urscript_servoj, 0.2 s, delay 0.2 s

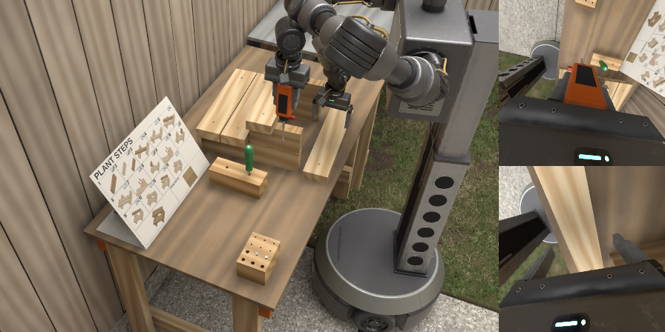R joints 91 -6 -122 129 -64 -19 -37, 289 -56 125, 0 0 -100, 97 -23 0, 110. L joints 142 40 -120 123 -74 34 65, 425 291 449, 1 0 -100, 97 -22 1, 42. Torso joints 802. Base. Camera 321 1453 1338, 12 -70 -70, -98 -17 0
servoj([1.5817, -0.1001, -2.1340, 2.2454, -1.1085, -0.3326, -0.6414]) # right
rq_move(1) # right
servoj([2.4705, 0.7061, -2.1021, 2.1550, -1.2905, 0.5930, 1.1271]) # left
rq_move(158) # left
set_torso([0.802])
set_base([0.000, 0.000, 0.0000])

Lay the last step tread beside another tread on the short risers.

servoj([1.4721, -0.1143, -2.1971, 2.1524, -1.0903, -0.4101, -0.7534]) # right
servoj([2.4717, 0.7046, -2.1006, 2.1556, -1.2904, 0.5947, 1.1280]) # left
rq_move(195) # left
set_base([0.000, 0.000, 0.0001])
